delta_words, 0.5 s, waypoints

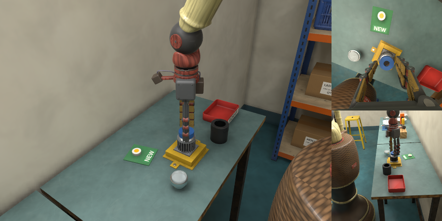R 43 464 627, 0 100 0, 11 0 99, 60. Camera 567, -2 54 84, 100 4 0

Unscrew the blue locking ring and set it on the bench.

R right 0 close 40
